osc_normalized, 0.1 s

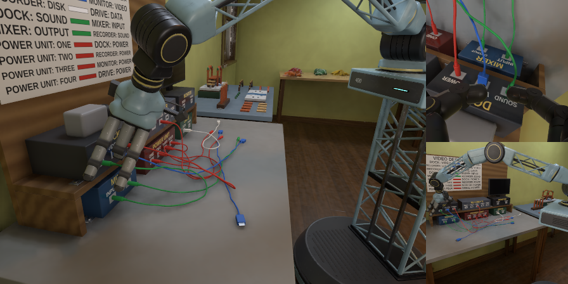R 975 284 187, 36 -33 -87, 21 94 -28, 26, tips 0 -26 158, 30 123 159, 0 24 160, -30 124 158. Camera 847 884 421, -12 -93 -35, -99 12 2

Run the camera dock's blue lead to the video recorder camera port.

[-0.094, -0.109, 0.017, 0.020, -0.003, -0.116, 0.63, 0.000, 0.000, 0.000, 0.000, 0.000, 0.000, 0.000, 0.000, 0.000, 0.000, 0.000, 0.000]
